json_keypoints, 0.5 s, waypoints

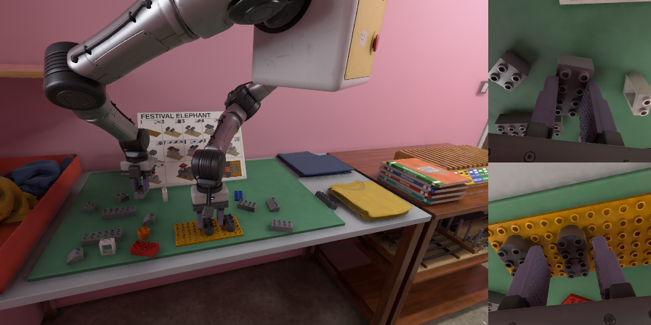R 202 147 62, 0 0 -100, 63 77 1, 45. L 520 148 64, 0 0 -100, -78 -63 0, 25. Base. Camera -194 586 486, 51 -77 -38, -83 -56 4
{"right": {"points": [201.8, 146.1, 182.0, 181.5, 121.3, 61.8, 222.8, 172.0, 62.2]}, "left": {"points": [519.7, 148.2, 184.2, 502.6, 134.0, 64.1, 537.4, 162.1, 64.2]}, "base": [0.0, 0.0, 0.000]}

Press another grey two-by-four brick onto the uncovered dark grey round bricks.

{"right": {"points": [196.0, 37.2, 199.2, 155.7, 15.8, 79.2, 236.4, 58.5, 79.2]}, "left": {"points": [426.4, 145.3, 222.3, 418.6, 138.5, 102.3, 434.5, 151.2, 102.3]}, "base": [-0.1, -0.2, 0.000]}
